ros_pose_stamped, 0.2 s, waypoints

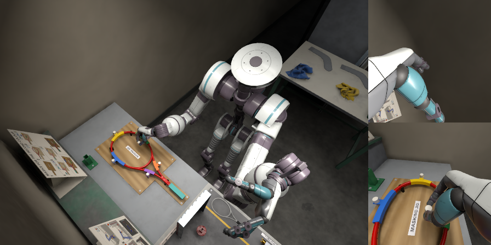R 529 -413 126, 45 -8 -89, -19 -98 -1, 4, tips 21 41 153, 24 74 154, 9 56 79. L 713 323 906, 69 -71 16, -71 -63 31, 119, tips 21 14 152, 30 -130 154, 6 -130 154. Base. Camera 961 322 1596, -44 -35 -83, -68 73 5
right_pose: {position: {x: 0.5287, y: -0.4125, z: 0.1259}, orientation: {x: 0.968, y: -0.095, z: 0.234, w: 0.019}}
right_gripper: {position: 0.0040}
right_thumb: {thumb_x: 0.0215, thumb_y: 0.0408, thumb_z: 0.1528}
right_index: {index_x: 0.0239, index_y: 0.0744, index_z: 0.1544}
right_middle: {middle_x: 0.0091, middle_y: 0.0558, middle_z: 0.0788}
left_pose: {position: {x: 0.7134, y: 0.3234, z: 0.9063}, orientation: {x: 0.629, y: -0.155, z: 0.647, w: 0.402}}
left_gripper: {position: 0.1190}
left_thumb: {thumb_x: 0.0214, thumb_y: 0.0135, thumb_z: 0.1519}
left_index: {index_x: 0.0299, index_y: -0.1296, index_z: 0.1536}
left_middle: {middle_x: 0.0058, middle_y: -0.1301, middle_z: 0.1545}
base: {forward: 0.0000, left: 0.0000, turn_left: 0.000}

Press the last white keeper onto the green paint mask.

right_pose: {position: {x: 0.4771, y: -0.4422, z: 0.1148}, orientation: {x: 0.966, y: -0.115, z: 0.229, w: 0.026}}
right_gripper: {position: 0.0000}
right_thumb: {thumb_x: 0.0237, thumb_y: 0.0603, thumb_z: 0.1466}
right_index: {index_x: 0.0270, index_y: 0.0545, index_z: 0.1473}
right_middle: {middle_x: 0.0091, middle_y: 0.0560, middle_z: 0.0789}
left_pose: {position: {x: 0.7137, y: 0.3237, z: 0.9052}, orientation: {x: 0.630, y: -0.154, z: 0.646, w: 0.402}}
left_thumb: {thumb_x: 0.0213, thumb_y: 0.0135, thumb_z: 0.1519}
left_middle: {middle_x: 0.0058, middle_y: -0.1300, middle_z: 0.1545}
